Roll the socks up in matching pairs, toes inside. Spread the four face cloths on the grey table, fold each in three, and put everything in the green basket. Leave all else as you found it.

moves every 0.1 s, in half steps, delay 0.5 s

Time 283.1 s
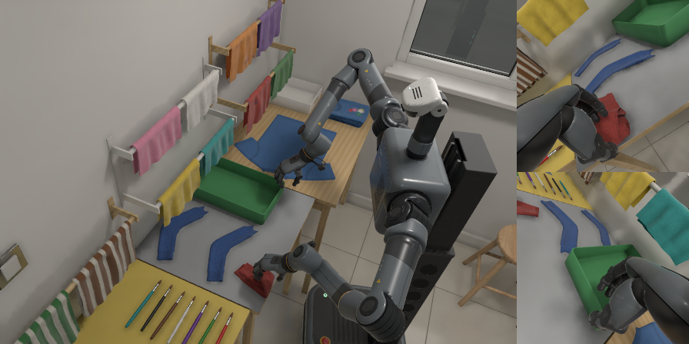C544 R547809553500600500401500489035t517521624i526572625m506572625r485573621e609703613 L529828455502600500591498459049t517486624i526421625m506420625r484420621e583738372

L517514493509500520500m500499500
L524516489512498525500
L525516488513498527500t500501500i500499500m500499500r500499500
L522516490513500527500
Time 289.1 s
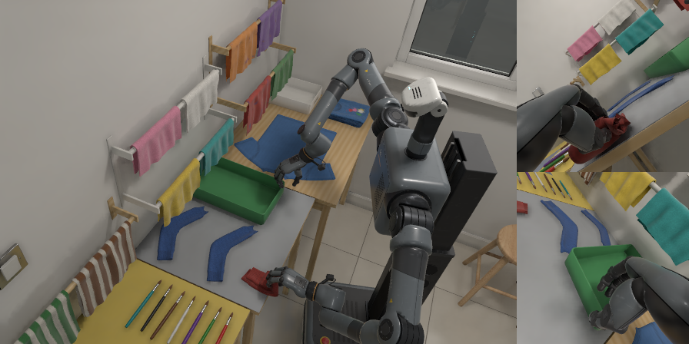C544 R547810553500600500401500489035t517521624i526572625m506572625r485573621e609703613 L532830454443578526571563469006t517462622i525440625m506440625r487446621e602756370

R501500502 L489456518487500473500i498520492r500501500
R500500504500498500500 L490462519488500472500
R500500507e516506507 L491464524490500478500
R502500511498496501500e523510508 L490462531491500484500t505469485
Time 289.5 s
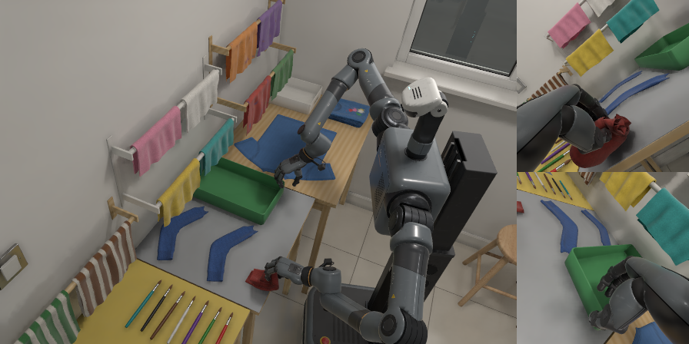C544 R547810553500600500401500489035t517521624i526572625m506572625r485573621e609703613 L530822457462591517583542464006t517463623i525441624m506440625r487446621e599747367

R502500515e528506509 L490460543494500490500
R502500520500498500500e526506506 L490458554496500489500m500511495
R503500521500498500500e529504506 L486458564496500489500
R502498524500498500500e531502505 L484458572494500490500
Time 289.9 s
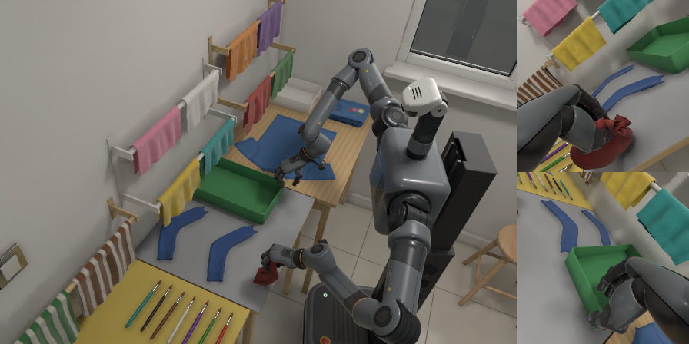C544 R547810554500600501401500488035t517521624i526572625m506572625r485573621e611704613 L529814461477597511589525461006t516463623i525441624m506440625r487446621e591741368

R502500527500496500500 L484460576494500490500
R503500529 L484462581494500490500
R504500530500498500500 L484466583495500491500m500511496e423512575
R505500532500498500500 L485472585497502490500
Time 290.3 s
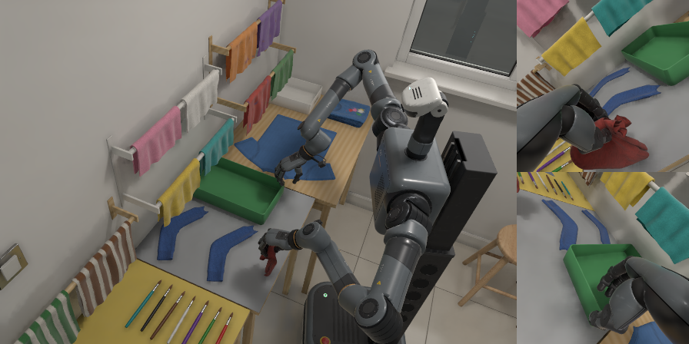C544 R548809559500600500401500486035t517521624i526572625m506572625r485573621e617705615 L526804475487599506591515460006t516463623i525442624m506441624r487447621e580743374

R505500532498496501500 L485480582496502489500r500501500
R506500534 L486486580496500489500t505468485
R504500535500498500500 L487494577496500493500
R503500533 L488498574497500495500e464502578
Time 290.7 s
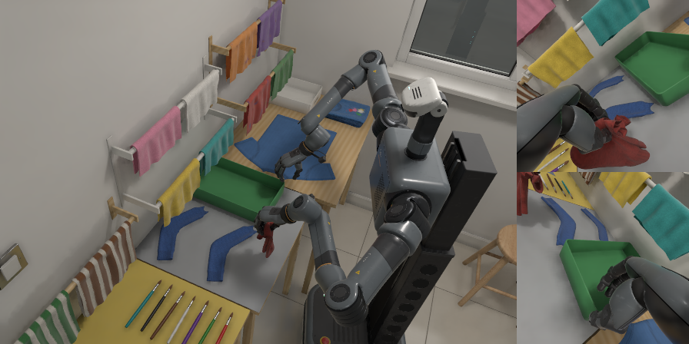C544 R549810565500600500401500484035t517521624i526572625m506572625r485573621e623706615 L523797492494600502591506460006t516463623i525442624m506441624r487447621e563747389

R502500520500498500500 L488500574499500494500m500511495e469496578
L488500574499500494500r500501499
L488502579499500494500
L488502579499500494500
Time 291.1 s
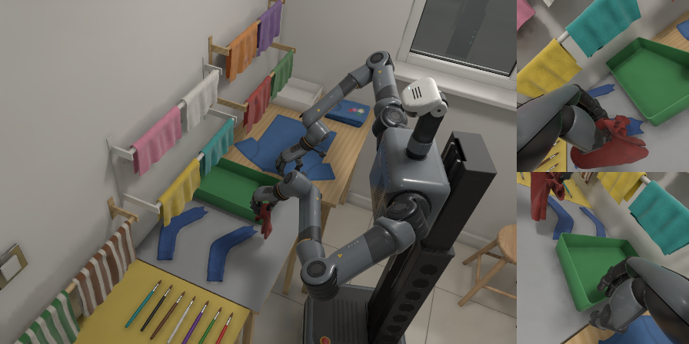C544 R549809573500600500402500482035t517521624i526572625m506572625r485573621e630706615 L520794510502600499591498459006t516464623i524442624m506441625r487447621e551749407

L489504580496500493500
L489506580497500495500
L488508583499500494500
L489508576499500494500
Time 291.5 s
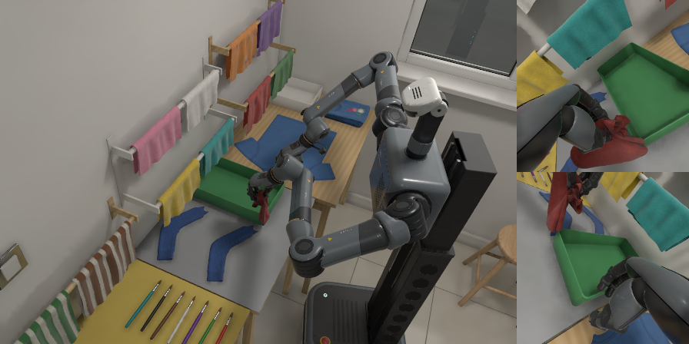C544 R549809574500600500402500481035t517521624i526572625m506572625r485573621e632706615 L517795527507600497591492460005t516464623i524442624m506441625r487448621e545749425

L495506547e504490551
L499502514
hold
hold
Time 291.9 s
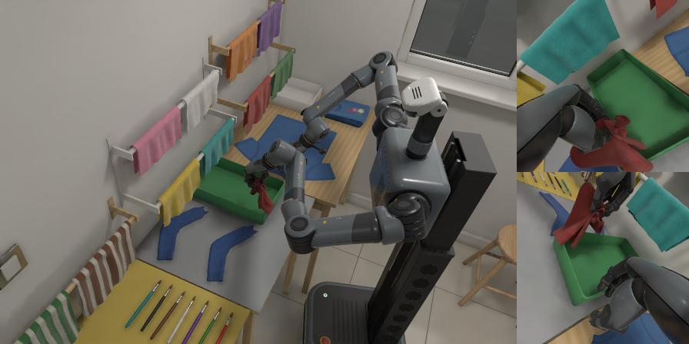C544 R549809574500600500402500481035t517521624i526572625m506572625r485573621e632706615 L515796543512599495591487460005t516464623i524442624m506441624r487448621e544748445

hold
L498500501
hold
hold
